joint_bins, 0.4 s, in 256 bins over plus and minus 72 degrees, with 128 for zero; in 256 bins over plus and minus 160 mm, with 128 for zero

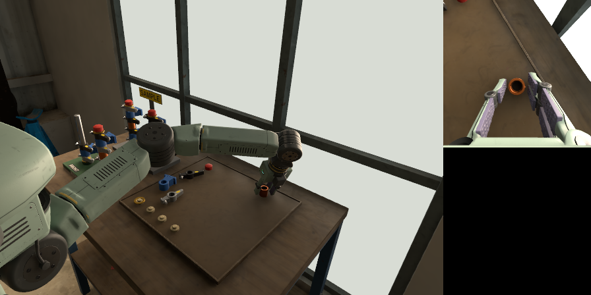R joints 7 105 101 64 96 95 -109, 808 -336 856, 34 28 -90, 64 -77 0, 41. Torso joints 581. Base. Camera 0 -486 1443, 82 32 -47, 37 -93 2

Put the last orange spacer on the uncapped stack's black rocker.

128 128 128 128 128 128 128 36 128 128 128 128
